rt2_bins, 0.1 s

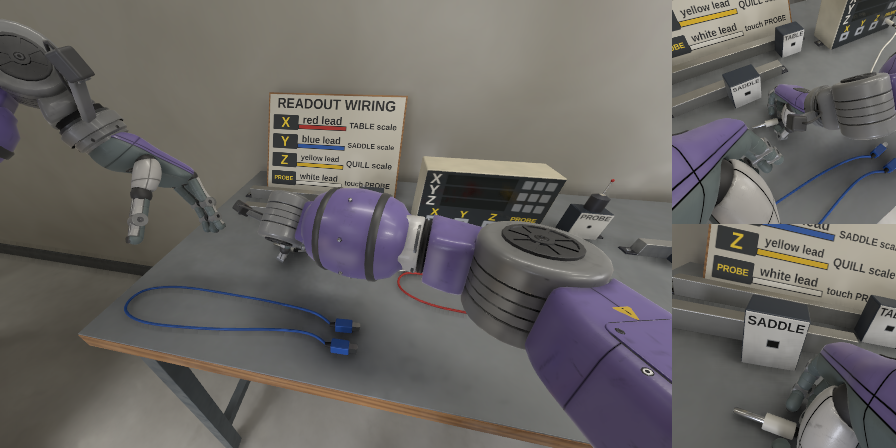R 604 199 3, 9 35 -93, 97 -24 0, 16, tips 17 25 107, 17 69 108, 7 44 74, -10 40 66. L 439 286 174, -49 -36 -79, -87 25 42, 96, tips 15 12 123, 21 -106 124, 4 -106 125, -13 -107 122. Base. Camera 205 16 379, 80 15 -58, 19 -98 0

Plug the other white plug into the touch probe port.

0 128 128 127 128 128 128 212 128 128 128 128 128 128 128 128 128 128 128 128 128 128 128 128 128 128 0 128 128 128 128 128 128 128 128 128 128 128 128 128 128 128
